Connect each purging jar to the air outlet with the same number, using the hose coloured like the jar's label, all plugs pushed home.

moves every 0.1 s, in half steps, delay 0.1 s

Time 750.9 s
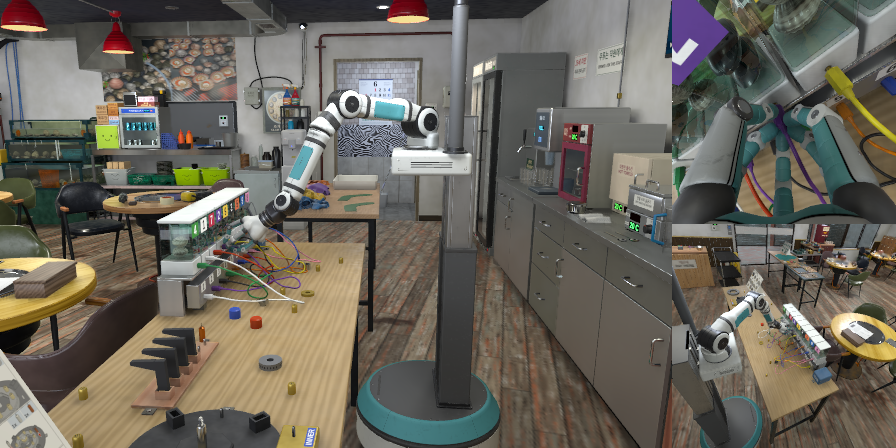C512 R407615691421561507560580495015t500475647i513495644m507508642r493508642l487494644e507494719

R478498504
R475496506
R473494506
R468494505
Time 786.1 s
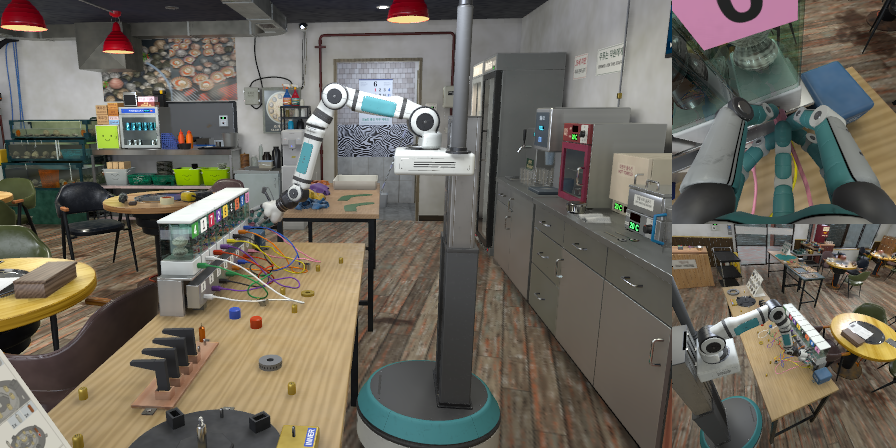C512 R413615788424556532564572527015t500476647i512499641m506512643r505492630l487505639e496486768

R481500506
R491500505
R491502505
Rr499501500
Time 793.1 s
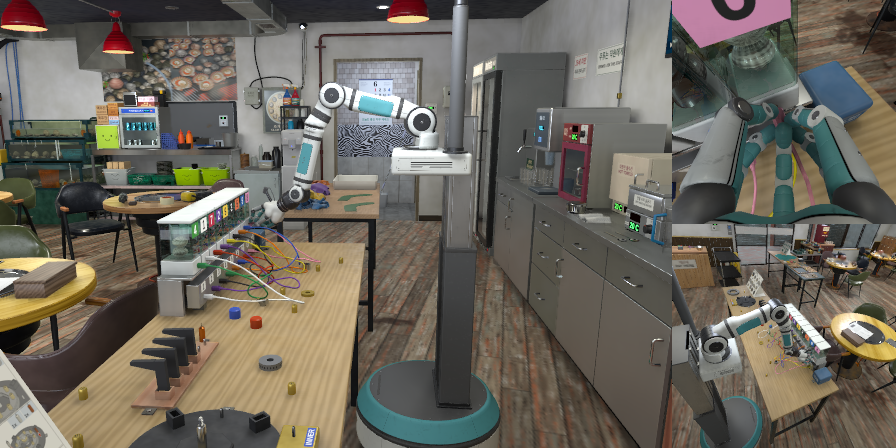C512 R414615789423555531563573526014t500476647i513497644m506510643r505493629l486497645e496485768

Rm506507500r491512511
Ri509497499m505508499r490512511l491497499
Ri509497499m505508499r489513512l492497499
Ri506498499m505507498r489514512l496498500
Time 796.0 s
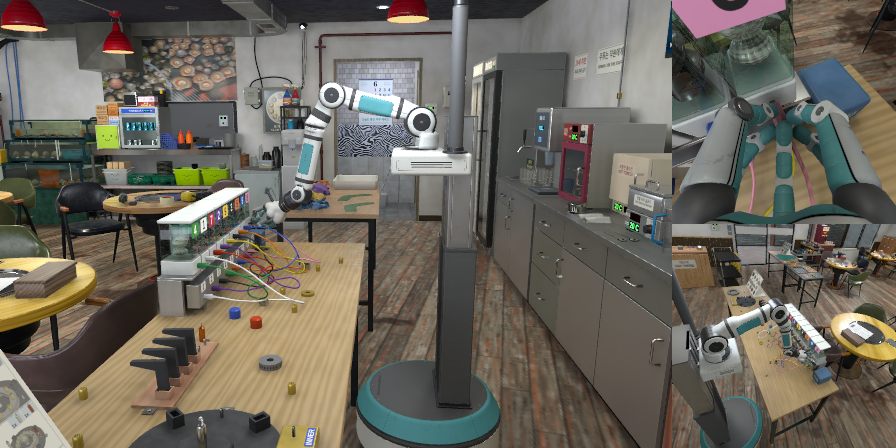C512 R416616789423556531563573526018t500476647i516495644m510514643r506492632l487496643e497484768

Ri486504494m492489495r499501500l514504493
Rt500500498i486503492m492489494r497504502l514503492
Rt500500499i487503493m492488493l515503491
Rt500500501i489501494r498504502
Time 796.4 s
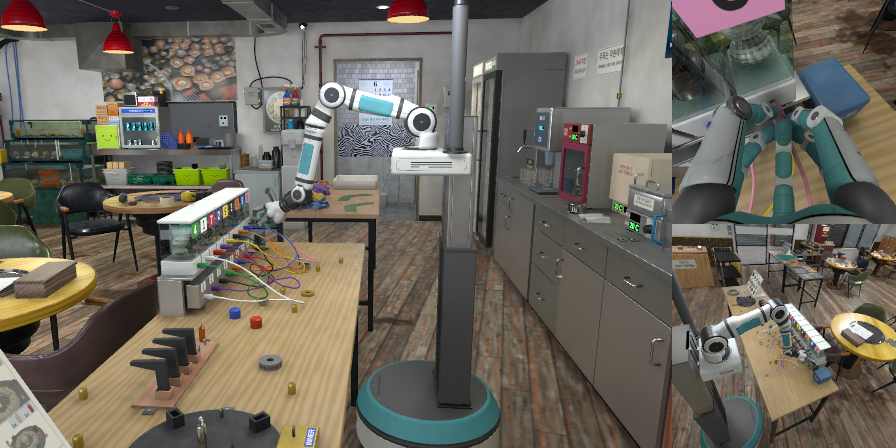C512 R416616789423556531563573527015t500476646i511497643m505508642r507490629l487497644e497484768

Ri490502495l516504490
hold
hold
R492498502
R488498502
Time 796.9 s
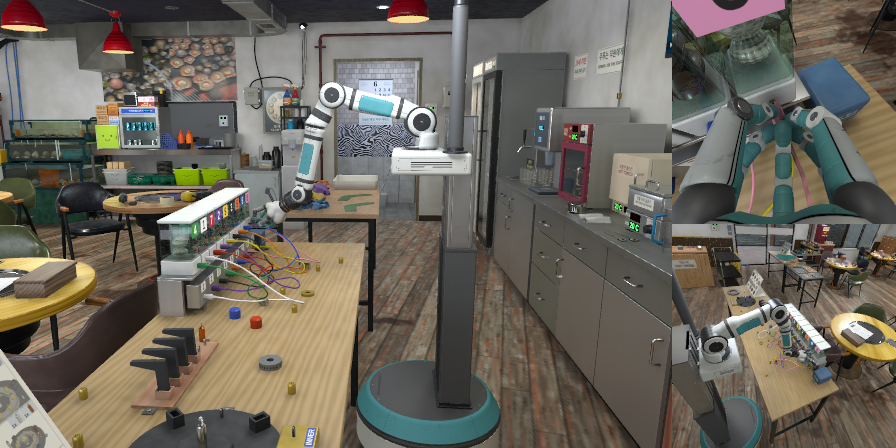C512 R416616789423556531563573527013t500476647i511497643m505508642r506491629l487496644e497484768

R482496501501498502500
R476496503
R472498504
R470498505
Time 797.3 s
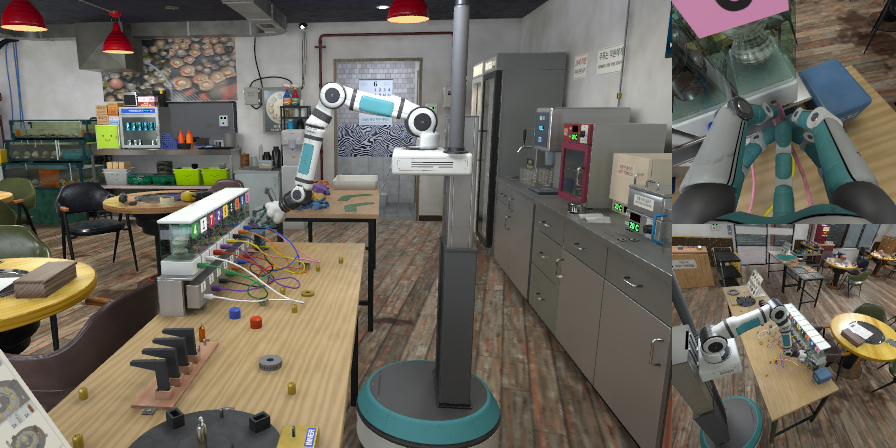C512 R415616788423555531563573527014t500476647i511499643m504509643r505492630l487499644e496485768

R466498504t500500499
R462498505
R458498506501500502500
R456498505r499501502
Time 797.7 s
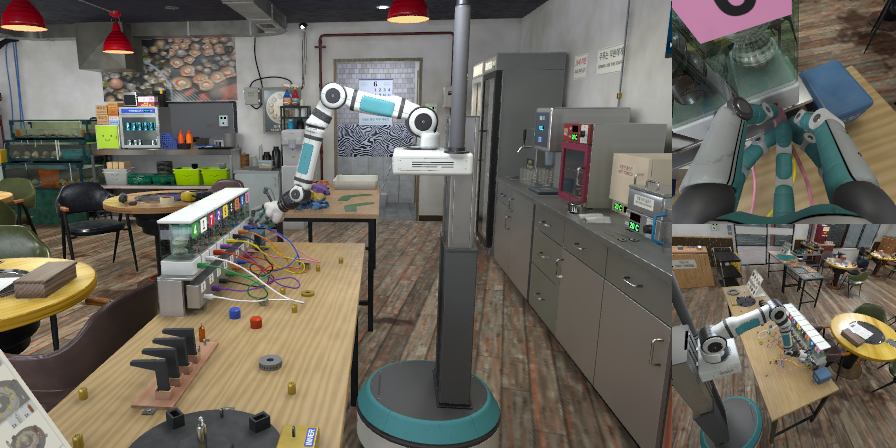C512 R414616788423556531563572527014t500476646i511503641m504511643r506493630l488503641e496485768

hold
R458500506
hold
Rt500500501
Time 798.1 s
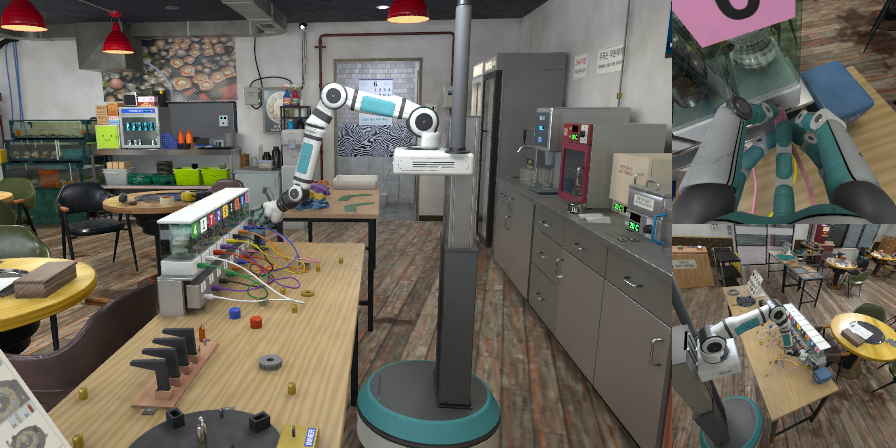C512 R414616788424557531564572527016t500476646i513503642m504512644r506492629l489505640e496486768

Rr497504505
R458496506r496506506
R457494503r494508508
Rt500501499r493509509
R457494505r492510511
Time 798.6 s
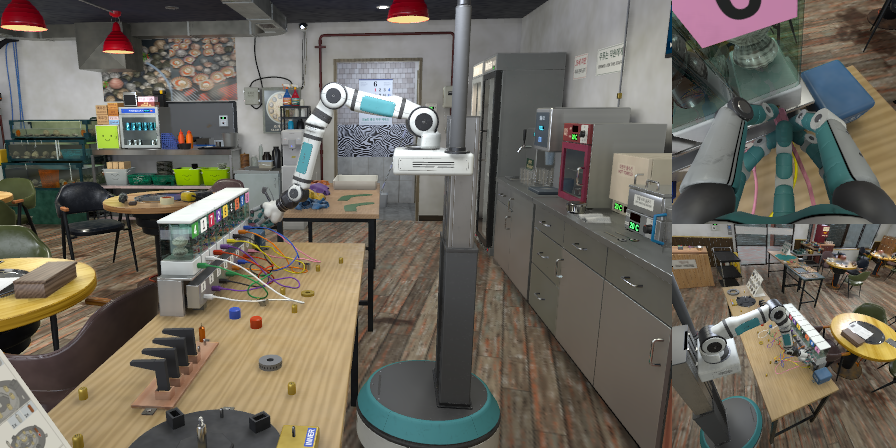C512 R413616788424557531565572527016t500476647i514504643m505513644r506492630l489505640e496485768

hold
hold
R468496505
R481498506t500499501r499501501
R493498504r498502502
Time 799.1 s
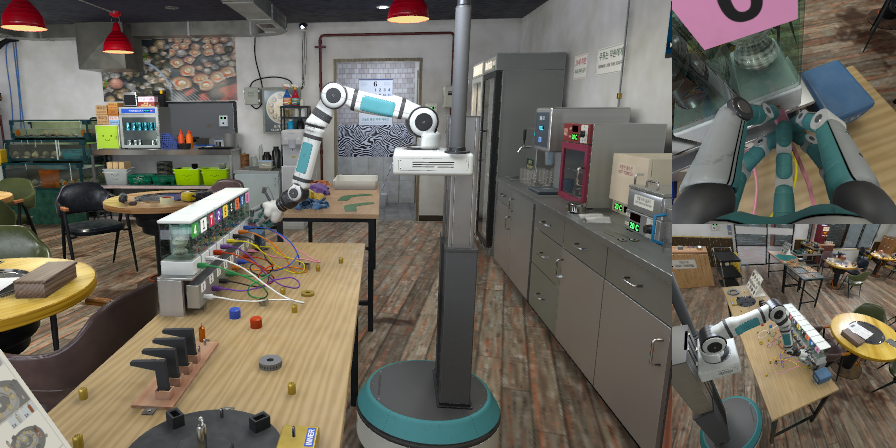C512 R414615788424557531564572527015t500477646i513504643m505513644r505492631l489506640e496485768

R501498504r498503502
R501496502r499505503
R499496502501500502500i487499494r499507504l515498492
Ri487500493m493489492r500508505l515499492
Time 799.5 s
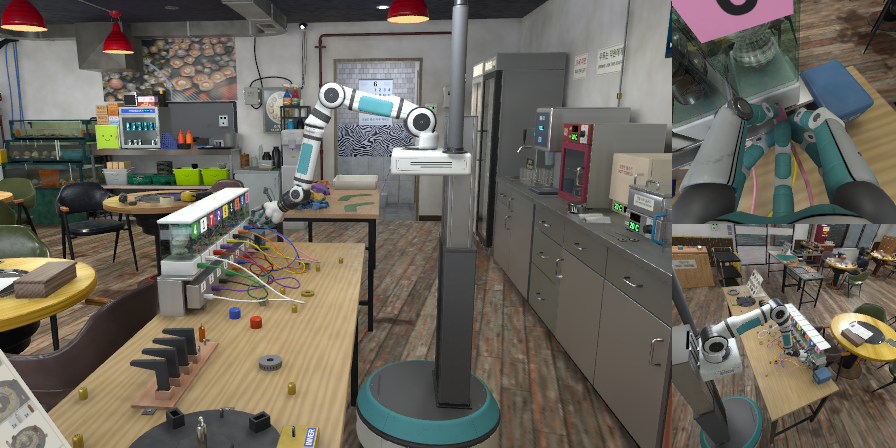C512 R414616788423556531563573527014t500476647i513501644m505510644r504492630l489502641e496484768

hold
Ri504498499m503503499r496506508l498498499
Ri509497500m506507500r491511509l491497500
Ri509496500m506507500r491512510l492496500
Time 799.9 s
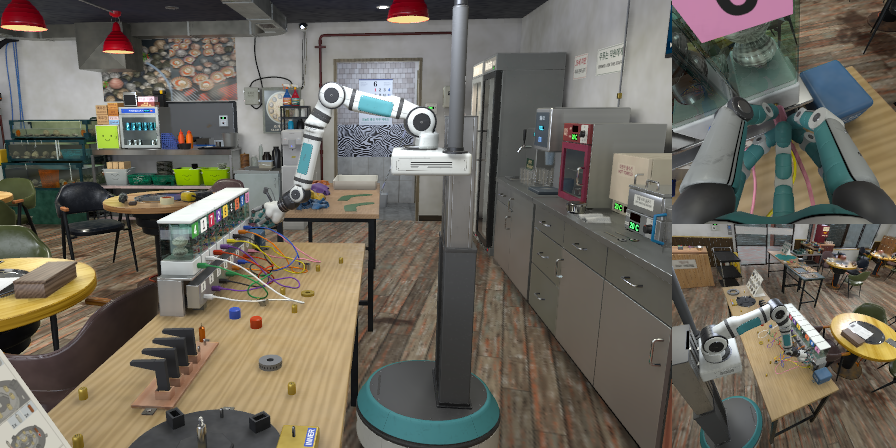C512 R415616788423556531563573527014t500476647i514500644m506510644r505493631l489503641e496484768

Ri509496499m505508499r490512509l492495500
Ri509497499m505508499r489513511l492496499
Ri505498500m504507499r488514512l490497500
Rm503504500r489514512
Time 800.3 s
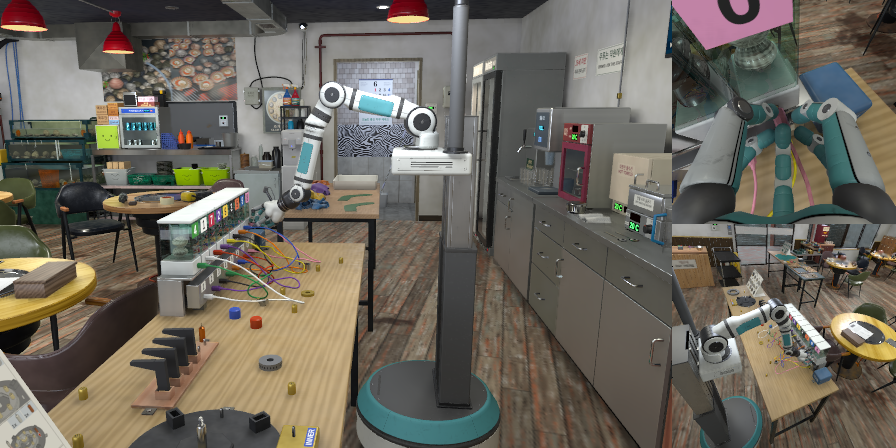C512 R414615788423555531563573527018t500476647i524496643m512519643r501496633l479498640e497484768

Rr489515512l495499501
Rr490515512
Ri500501500r491516512
R499504502r491516512
Rr492517512
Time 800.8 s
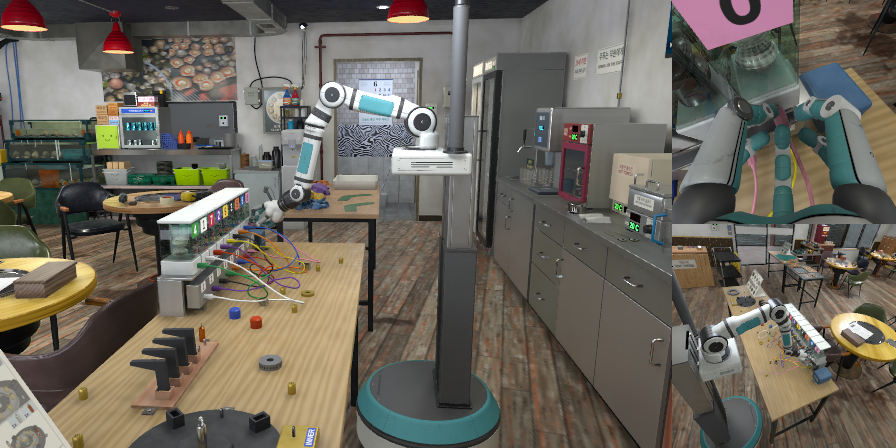C512 R414614788422555531563573527020t500476647i527496643m515523643r501498634l472496641e497484768

R499504502
R499502502
R499494498
R500484494r491516511
R501474489r489516511
R502470487r486514510
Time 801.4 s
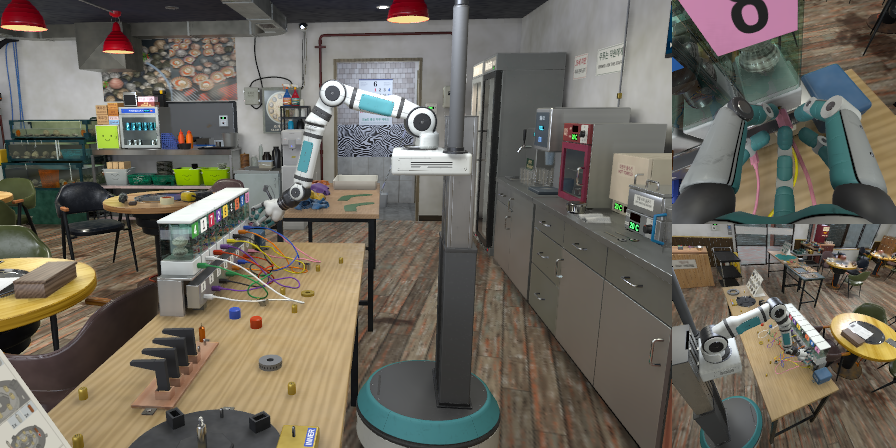C512 R414612787423555531563573527023t500476647i527496643m515523643r498507640l472496641e498481767

R503478491r483511508
Rr485508503
Ri498498502m500499502r494506500l502499503
Ri497497502m500498503r502502499l505498503
